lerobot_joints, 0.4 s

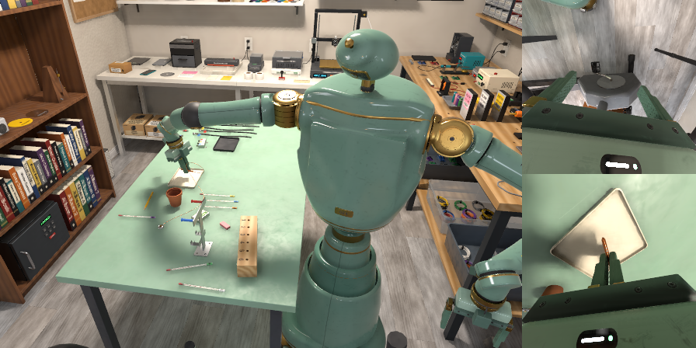R joints 88 66 130 60 40 81 -44, 31 -719 46, -10 22 -97, -99 11 12, 5. L joints 25 74 -45 115 90 -88 63, 350 392 24, 0 0 -100, 0 100 0, 110. Torso joints 339. Base. Camera 1085 166 854, -76 -38 -53, -44 90 -1
{"right_j1.pos": 87.8, "right_j2.pos": 65.7, "right_j3.pos": 130.1, "right_j4.pos": 59.8, "right_j5.pos": 40.5, "right_j6.pos": 81.3, "right_j7.pos": -44.2, "right_grip.pos": 4, "left_j1.pos": 24.8, "left_j2.pos": 73.8, "left_j3.pos": -44.6, "left_j4.pos": 114.7, "left_j5.pos": 90.2, "left_j6.pos": -88.3, "left_j7.pos": 63.0, "left_grip.pos": 100, "t1.pos": 338.9, "forward.pos": 0.0, "left.pos": 0.0, "turn_left.pos": 0.0}

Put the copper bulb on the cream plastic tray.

{"right_j1.pos": 74.8, "right_j2.pos": 69.6, "right_j3.pos": 145.7, "right_j4.pos": 48.5, "right_j5.pos": 34.6, "right_j6.pos": 84.1, "right_j7.pos": -38.6, "right_grip.pos": 0, "left_j1.pos": 24.7, "left_j2.pos": 73.8, "left_j3.pos": -44.6, "left_j4.pos": 114.7, "left_j5.pos": 90.2, "left_j6.pos": -88.3, "left_j7.pos": 63.0, "left_grip.pos": 100, "t1.pos": 338.9, "forward.pos": 0.1, "left.pos": 0.1, "turn_left.pos": 0.0}
